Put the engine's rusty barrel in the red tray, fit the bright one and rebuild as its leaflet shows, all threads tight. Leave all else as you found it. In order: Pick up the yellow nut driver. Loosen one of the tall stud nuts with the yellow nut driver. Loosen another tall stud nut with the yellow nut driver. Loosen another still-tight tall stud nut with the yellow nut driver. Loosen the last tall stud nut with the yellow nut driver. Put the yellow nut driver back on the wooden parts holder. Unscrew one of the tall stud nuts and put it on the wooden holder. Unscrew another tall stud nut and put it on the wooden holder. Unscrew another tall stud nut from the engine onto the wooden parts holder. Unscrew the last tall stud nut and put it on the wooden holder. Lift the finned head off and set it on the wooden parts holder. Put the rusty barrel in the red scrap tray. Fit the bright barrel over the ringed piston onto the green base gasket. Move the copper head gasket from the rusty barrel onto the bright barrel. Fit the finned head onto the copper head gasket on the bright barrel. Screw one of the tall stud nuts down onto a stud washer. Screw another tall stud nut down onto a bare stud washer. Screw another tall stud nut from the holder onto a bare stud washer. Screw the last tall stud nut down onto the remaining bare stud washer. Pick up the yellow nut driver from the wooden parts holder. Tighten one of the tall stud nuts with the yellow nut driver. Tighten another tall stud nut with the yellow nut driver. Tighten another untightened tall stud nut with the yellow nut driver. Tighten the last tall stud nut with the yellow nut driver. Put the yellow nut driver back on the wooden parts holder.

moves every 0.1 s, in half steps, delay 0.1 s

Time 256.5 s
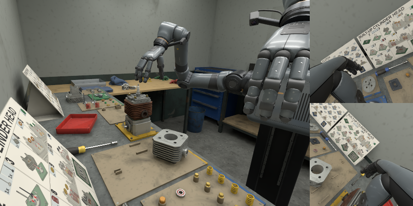C517 R495526429500600500432499426096t517487622i529606624m506607625r482607621e545540504 L546518321500600500567500574096t517513622i529394623m506393625r482393621e645498317

hold
R500496500 L500496500
R500484500e500484500 L500484500e500484500
R500466500e500468500 L500468500e500466500
R502454500e500456500 L502454500e500456500
R502446500e498450498 L502446500e498454502
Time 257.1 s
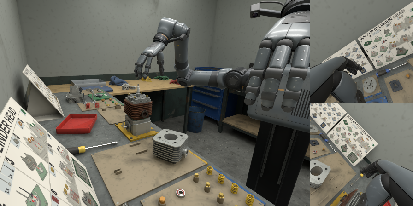C517 R495521429500600500432499426096t517487622i529606624m506607625r482607621e544536504 L545513321500600500567500574096t517513622i529394623m506393625r482393621e645494317

R500448500e498452498 L500448500e498454502
R500456500e500456500 L500454500e500456500
R500460500e502458502 L500458500e502456500
R500460500e500458502 L500460500e502458500
R502460500e500460500 L502460500e500460500
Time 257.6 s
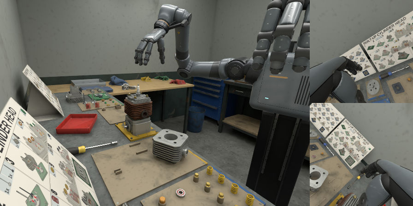C517 R495507429500600500432499426096t517487622i529606624m506607625r482607621e544521504 L545499321500600500567500574096t517513622i529394623m506393625r482393621e645479318

R502464500e502466500 L502466500e502464498
R500476500e504474502 L500478500e502470496
hold
hold
hold
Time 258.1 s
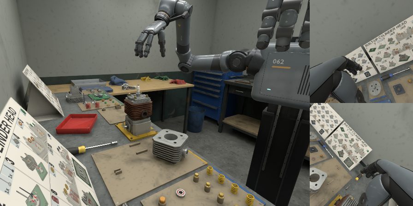C517 R495502429500600500432499426096t517487622i529606624m506607625r482607621e545515504 L546494321500600500567500574096t517513622i529394623m506393625r482393621e645473317

R500498500
hold
hold
L500500502504500502500
L499504508508500505500
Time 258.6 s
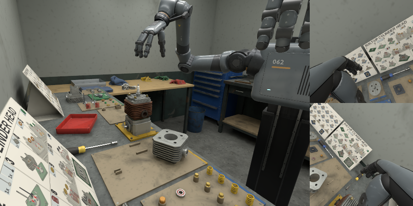C517 R495502429500600500432499426096t517487622i529606623m506607625r482607621e545516504 L545494321500600501567499574096t517513622i529394623m506393625r482393621e645474317

L497508514517500509500
L496508520525498512500e513516489
L496508526534498517500e519520484
L497506532542496521500e524528480
L497500536552494522500e526530480
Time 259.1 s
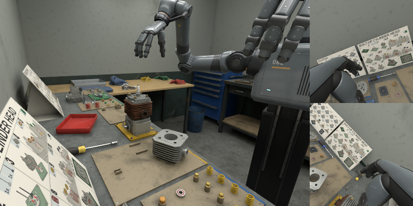C517 R495502429500600500432499426096t517487622i529606623m506607625r482607621e545516504 L544496328487595527567489574096t517513622i529394623m506393625r482393621e649479313

L499490540562490525500e530536477
L503480540570486526500e538546475
L509466535578484526500e542546476
L516452527586482525500e548548478
L521436512594478522500e556552479
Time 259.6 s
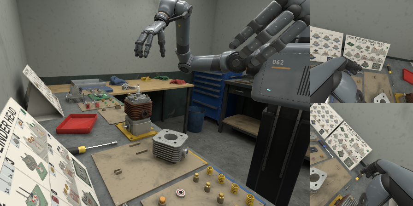C517 R495502429500600500432499426096t517487622i529606623m506607625r482607621e545516504 L544488340461553575564456564096t517513622i529394623m506393625r482393621e659490307

L528424494604474519500e561554483
L536416473612472515500e565550489
L544414448617470510500e570550492
L550416424623470508500e574548496
L554426399627472505500e574544502
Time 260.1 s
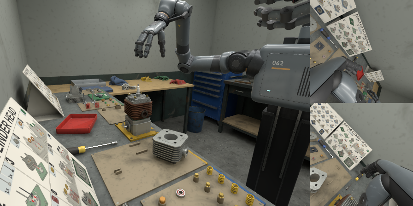C517 R495502429500600500432499426096t517487622i529606623m506607625r482607621e544515504 L553462330437463568559420512096t517513622i529394623m506393625r482393621e677503304

L560446379631474501500e575544508
L563468364634474499500e579536513
L564496358636474497500e578530518
L564526358638476494500e576522522
L565556364638476494500e574516526
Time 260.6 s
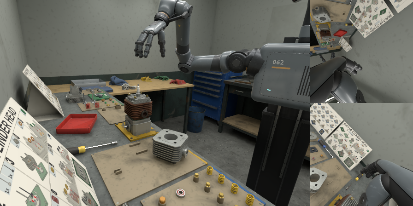C517 R495502429500600500432499426096t517487622i529606623m506607625r482607621e544516504 L570456291428435475563454438096t517513622i529394623m506393625r482393621e698510308

L564574382632476495500e571506528
L563558410616476498500
L560520447594476500500
L556496473578474501500e538470519
L554508475580472497500e532468519
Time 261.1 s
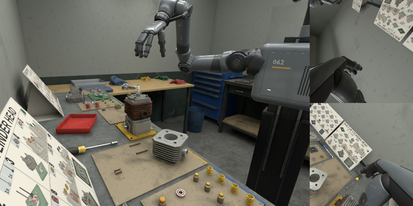C517 R495502429500600500432499426096t517487622i529606623m506607625r482607621e545516504 L587468267440494420578520440096t517513622i529394623m506393625r482393621e714506315

L557546459592466494500e526464518
L564578448602458494500e526466518
L570590452602454495500e519468516
L574588470594452496500
L571578490586452495500
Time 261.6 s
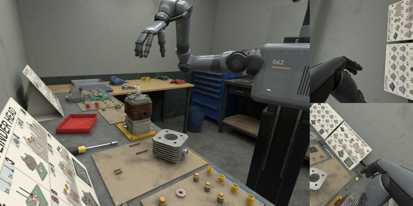C517 R495502429500600500432499426096t517487622i529606623m506607625r482607621e545516504 L605490257471568433590544505096t517513622i529394623m506393625r482393621e720498319

L565568507576454496500
L559558515566458495500
L554550520558460493500
L548540522551464492500
L540532525542470493500
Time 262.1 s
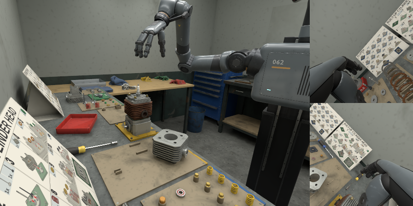C517 R495502429500600500432499426096t517487622i529606623m506607625r482607621e545516504 L621507262493597478578519560096t517513622i529394623m506393625r482393621e723491323

L532526523534474493500
L526522522526480494500
L517514517518486497500
L511508509512492497500
hold
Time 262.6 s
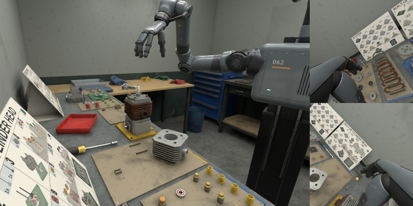C517 R495502429500600500432499426096t517487622i529606624m506607625r482607621e545516504 L628512268500600500567501574096t517513622i529394623m506393625r482393621e724488324

L502502500
hold
hold
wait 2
B500500499
B500500495
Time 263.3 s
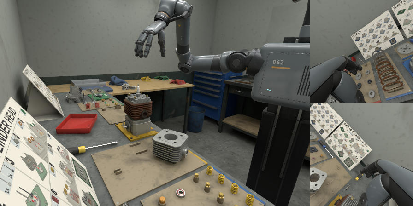C517 R495502429500600500432499426096t517487622i529606623m506607625r482607621e545516504 L628512268500600500567500574096t517513622i529394623m506393625r482393621e724488325

B501500488
B501500480
B501500474
R498500502 L496498502 B501500468
R500500504 B502500461
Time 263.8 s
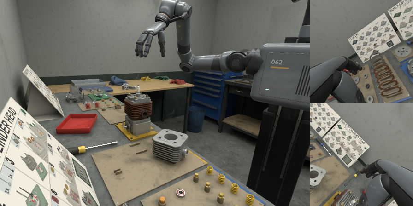C517 R495502439500600500428499431096t517487622i529606623m506607625r482607621e550516511 L618512269500600500572500570096t517513622i529394623m506393625r482393621e715488319

B502500455
B502500450
L498500500 B502500445
B502500440
R500500502 B503500435
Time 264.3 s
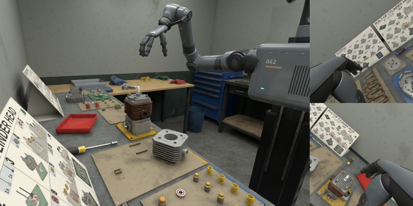C517 R498502467499600500416499445096t517487622i529606623m506607625r482607621e567516529 L587512278500600500583500555096t517513622i529394623m506393625r482393621e691489307

B503500431
B503500427
B503500423
L500500502 B504500420
B504500418
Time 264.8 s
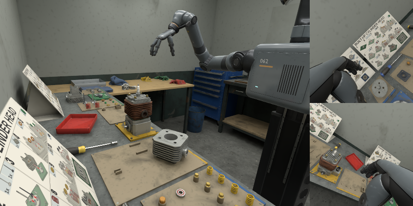C517 R512502505499600500405499470096t517487622i529606623m506607625r482607621e596516547 L547512299500600500595500531096t517513622i529394623m506393625r482393621e654489300

B504500416
B503500414
L500498500500502500500 B503500414
L502498502 B504500414
B504500415
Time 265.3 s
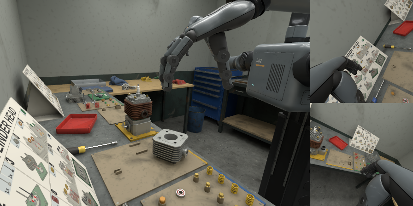C517 R541502543499600500400499501096t517487622i529606623m506607625r482607621e634516556 L510512337500600500600500499096t517513622i529394623m506393625r482393621e611489304

R500500500 B504500415
B504500417
B504500419
B503500422
B503500425
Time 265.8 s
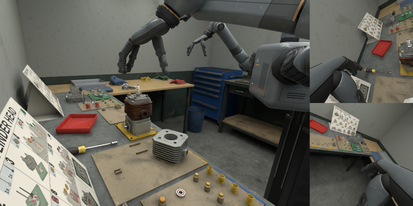C517 R580502570499600500405499532096t517487622i529606623m506607625r482607621e671516554 L487512383500600500595500468096t517513622i529394623m506393625r482393621e573489320

B503500429
L500500498 B503500434
B503500438
B503500443
B502500448
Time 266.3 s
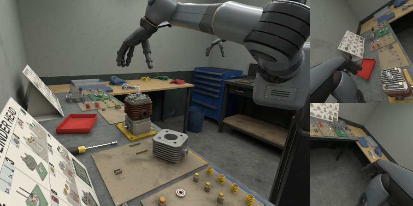C517 R616502582499600500416499555096t517487622i529606623m506607625r482607621e700516544 L479512425500600500584500445096t517513622i529394623m506393625r482393621e548489342

L500500498 B502500455
R498498498 B502500461
L500498498500498500500 B502500467
B501500473
L500500498 B501500480
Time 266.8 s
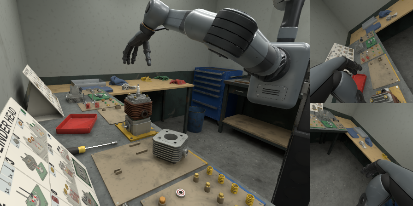C517 R639502585500600500426499567096t517487622i529606623m506607625r482607621e715516536 L479512451500600500575500434096t517513622i529394623m506393625r482393621e536489357

B501500487
R498500498 L500500496 B500500493
B503500498
B512500500
B523500501
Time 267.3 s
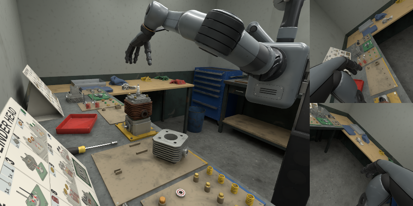C517 R644502585499600501428499569096t517487622i529606623m506607625r482607621e716516535 L480512456500600500572500431096t517513622i529394623m506393625r482393621e533488360

B534500500
B544500499
B553500498
B559500498
B563500499
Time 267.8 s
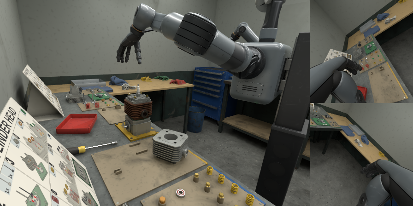C517 R627502601500600501428499569096t517487622i529606623m506607625r482607621e698516552 L463512472500600500573500431096t517513622i529394623m506393625r482393621e515488377

B565500499
B565500499
B563500499
B558500500
B552500500
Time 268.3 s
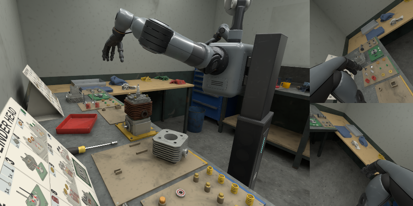C517 R602502626500600500428500569096t517487622i529606623m506607625r482607621e674516576 L437513497500600500572500431096t517513622i529394623m506393625r482393621e490488401

B544500500
B534500500
B522500500
B511500500
B503500502
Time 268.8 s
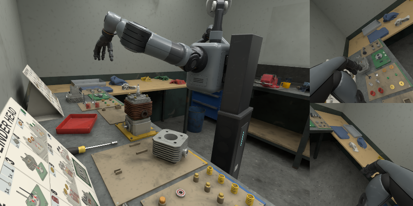C517 R588502639500600500428500570096t517487622i529606623m506607625r482607621e662516587 L423513510501600500572499431096t517513622i529394623m506393625r482393621e478488413

B500500508
B499500515
B500500522
B501500527
R496500500 B501500532
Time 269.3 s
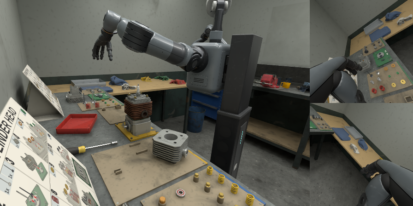C517 R582502639499600500425499566096t517487622i529606623m506607625r482607621e656516591 L423512503500600500575500434096t517513622i529394623m506393625r482393621e482488407

L500500498 B501500537
L502498496 B502500542
B502500547
R498500500 B502500552
B502500557
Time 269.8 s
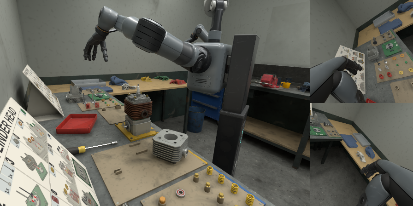C517 R557502637499600500416499554096t517487622i529606623m506607625r482607621e636515602 L421512477500600500585500447096t517513622i529394623m506393625r482393621e495488391

L500500498 B502500561
B502500565
R500498498 B502500569
B503500574
B503500577
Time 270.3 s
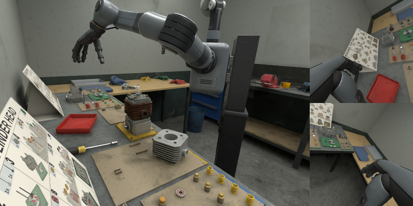C517 R519502626499600500405499532096t517487622i529606623m506607625r482607621e604515612 L427512439500600500595500469096t517513622i529394623m506393625r482393621e520488373

B503500579
B503500581
L502500498 B503500583
B503500585
R500500498 B503500586
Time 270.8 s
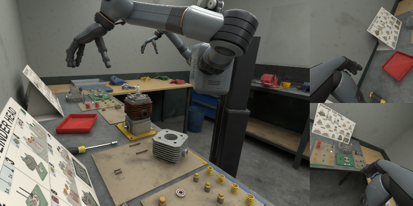C517 R482502604500600500400500505096t517487622i529606623m506607625r482607621e571515613 L443512398500600500600500495096t517513622i529394623m506393625r482393621e548488361

B503500586
R500500500 B503500586
B503500586
B503500586
B503500585
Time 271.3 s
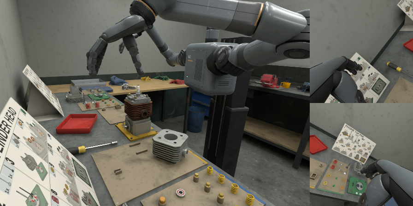C517 R445502561500600500405500470096t517487622i529606623m506607625r482607621e522515599 L480512355500600500595500530096t517513622i529394623m506393625r482393621e595487357

B503500583
B503500581
B503500578
B503500575
B503500572
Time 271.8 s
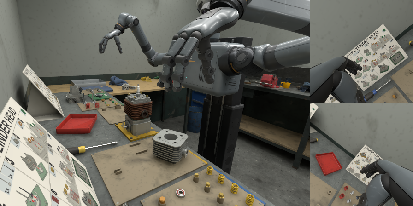C517 R427502516500600500418500443096t517487622i529606623m506607625r482607621e489515576 L522512330500600500582500558096t517513622i529394623m506393625r482393621e631487366

B503500568
B503500564
R500500502 B502500560
B502500555
L500498502 B502500550
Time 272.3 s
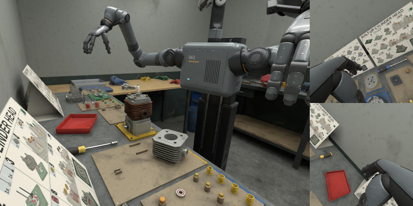C517 R422502480500600500433500426096t517487622i529606623m506607625r482607621e472515556 L557512320500600500567500574096t517513622i529394623m506393625r482393621e652487378

L498498502 B502500544
R500500502 B501500539
B501500534
B501500528
R500500502 B501500522
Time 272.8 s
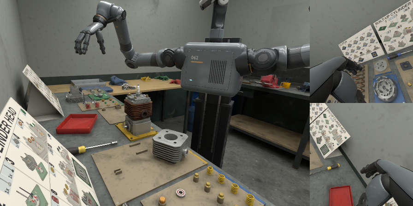C517 R425502453500600500447499415096t517487622i529606623m506607625r482607621e459515534 L585512319500600500553500585096t517513622i529394623m506393625r482393621e669488393

L498500500 B501500516
R498500502 L496500500 B501500511
hold
hold
hold
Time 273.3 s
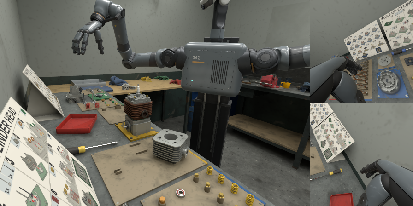C517 R426502446500600500451500413096t517487622i529606623m506607625r482607621e458516530 L592512319500600500549500587096t517513622i529394623m506393625r482393621e672488395

B500500500
Re495512488
Re490526473
Re489530469
Re489530465
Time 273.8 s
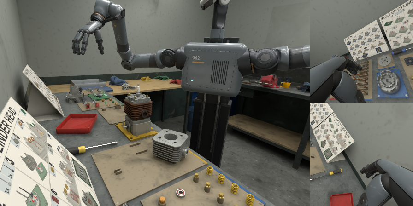C517 R426502446500600499451499413096t517487622i529606623m506607625r482607621e456520526 L592512319500600500549500587096t517513622i529394623m506393625r482393621e672488395

R500500498t500502501i500498501m500498500r500498500e489528463
R499508488500512500500t500507502i499493501m500492500r501492500e497508488
R498518476500526498500t500511501i499489501m500488500r501488500e503482516
R497532460501544494500t500510501i499488500m500488500r501489500e502470520
R495544444501558492500t500512500i499489500m500488500r501489500e495458506
